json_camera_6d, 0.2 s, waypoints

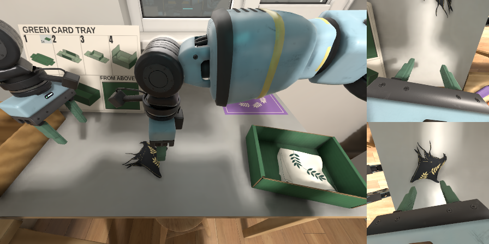R -59 59 362, -13 69 71, -14 -73 67, 60. L -297 17 369, 6 70 71, -18 71 -69, 66. Base. Head 0 46. Camera 1153, 0 -70 -72
{"right": {"position": [-0.059, 0.059, 0.362], "rotation": [-0.982, 0.013, -0.190, -0.140, -0.725, 0.674], "gripper": 0.060}, "left": {"position": [-0.297, 0.017, 0.369], "rotation": [0.983, 0.087, -0.164, -0.176, 0.707, -0.685], "gripper": 0.066}, "base": [0.000, 0.000, 0.000], "head": [-0.001, 0.799]}

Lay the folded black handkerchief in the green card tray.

{"right": {"position": [-0.096, 0.064, 0.363], "rotation": [-0.975, 0.060, -0.214, -0.192, -0.711, 0.676], "gripper": 0.065}, "left": {"position": [-0.312, 0.016, 0.364], "rotation": [0.989, 0.074, -0.127, -0.142, 0.709, -0.691], "gripper": 0.062}, "base": [0.000, 0.000, 0.000], "head": [-0.001, 0.798]}
